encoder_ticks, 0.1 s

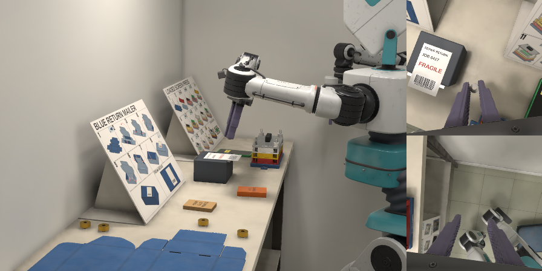R joints 103 47 -82 122 -72 100 -48, 350 -170 149, 0 0 -100, -82 -58 0, 54. L joints 101 36 -91 91 86 -102 117, 522 232 124, 11 23 -97, 90 -44 0, 17. Torso joints 268. Base. Camera -861 1591 561, 73 -65 -22, -66 -75 1
3224,2583,1120,3440,1227,3187,1505,54,3199,2458,1013,3083,3027,883,3377,17,268,0,0,2048

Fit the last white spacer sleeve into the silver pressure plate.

3223,2584,1120,3442,1225,3185,1504,54,3224,2384,1003,3098,3073,880,3481,13,269,0,0,2048
